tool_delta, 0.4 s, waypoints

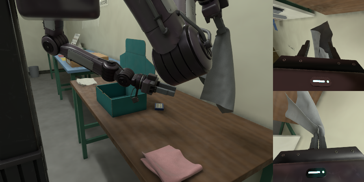R 299 7 683, 58 74 33, 25 -55 80, 3. L 148 252 724, 94 21 -27, 28 0 96, 51. Base. Camera 446, 0 33 94, 100 0 0

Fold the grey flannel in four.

R500500500500500500503 L494512528507497501500 B500500500
